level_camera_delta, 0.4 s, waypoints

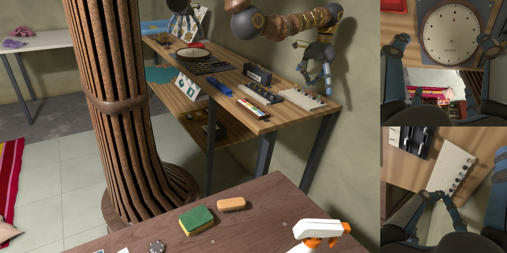R 551 441 1045, 0 100 0, 100 0 9, 0, tips 0 -9 179, 139 0 163, 0 9 179, -139 0 163. L -38 375 1723, 0 100 0, 96 0 -27, 195, tips 0 110 179, 110 0 179, 0 -110 179, -110 0 179. Base. Camera 1447, 0 55 84, 100 0 0

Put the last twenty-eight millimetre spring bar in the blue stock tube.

R508509558501500500500t500502499i501500499m500499499r499500499 L500500500 B500500500
